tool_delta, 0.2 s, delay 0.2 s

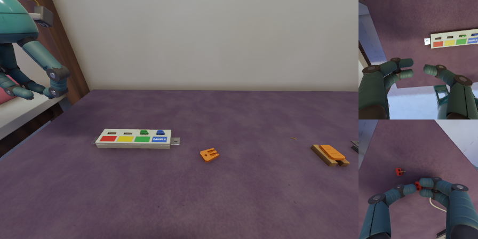R 656 229 84, -1 100 0, -76 -1 -65, 5, tips 0 -12 129, 12 10 130, -12 10 130. L -239 111 220, 0 100 -1, 98 0 -18, 18, tips 0 18 130, 12 -17 131, -12 -17 130. Base. Head 0 36. Camera 242, 0 59 81, 100 0 0

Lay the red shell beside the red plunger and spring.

R518498503500500500495t500502499i500498498m500498499 L500500500500500500501t500501500i500500500m500500500 B500500500 E500499
